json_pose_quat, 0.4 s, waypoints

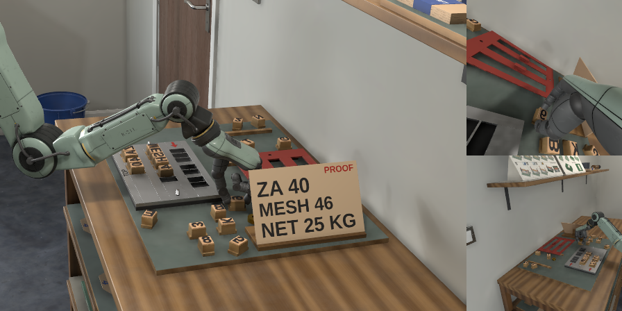R 575 -362 42, 3 -1 -100, 89 -46 3, 12, tips 19 34 148, 21 77 150, 8 52 87, -13 49 77. Base. Camera -223 -1646 819, 47 78 -41, 87 -50 5
{"arm": {"position": [0.575, -0.362, 0.042], "rotation": [0.013, 0.855, 0.519, 0.008], "gripper": 0.012, "thumb": [0.019, 0.034, 0.148], "index": [0.021, 0.077, 0.150], "middle": [0.008, 0.052, 0.087], "ring": [-0.013, 0.049, 0.077]}, "base": [0.000, 0.000, 0.000]}

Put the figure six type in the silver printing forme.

{"arm": {"position": [0.574, -0.362, 0.055], "gripper": 0.000, "thumb": [0.022, 0.050, 0.144], "index": [0.024, 0.062, 0.146], "middle": [0.008, 0.051, 0.081], "ring": [-0.013, 0.049, 0.073]}}
